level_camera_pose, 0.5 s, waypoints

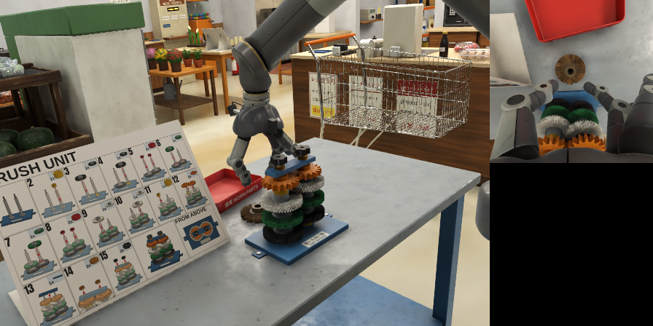R -2 389 957, -5 99 9, 81 -1 58, 46, tips 0 -36 176, 30 124 157, 0 33 178, -30 123 159. Base. Camera 1306, -3 35 94, 100 9 0
R500597489495599509581499558046t500500500i500500500m500500500r500500500 B500500500

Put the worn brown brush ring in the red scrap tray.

R498617491492599509576500565046m500501500r500502498
